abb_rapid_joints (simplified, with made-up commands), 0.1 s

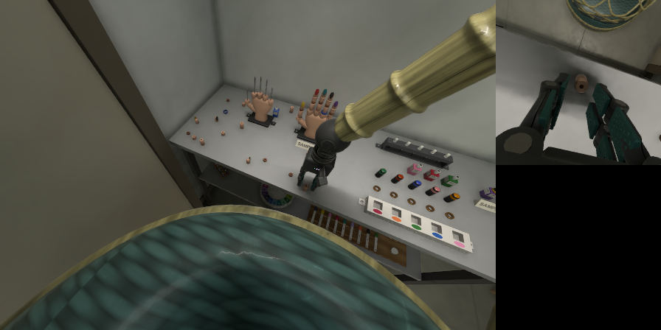R joints 141 5 29 134 -62 -25 80, 491 -41 802, 0 0 -100, 0 100 0, 36. Torso joints 531. Camera 115 29 1367, 51 23 -83, 41 -91 0
MoveAbsJ [140.8,5.0,29.5,133.8,-61.5,-25.0,80.2], v10, fine, tool0;
g_MoveTo 36.4;
Set_torso [531.1];

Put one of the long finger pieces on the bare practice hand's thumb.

MoveAbsJ [140.4,4.5,29.2,133.9,-62.4,-24.3,81.1], v50, fine, tool0;
g_MoveTo 35.8;
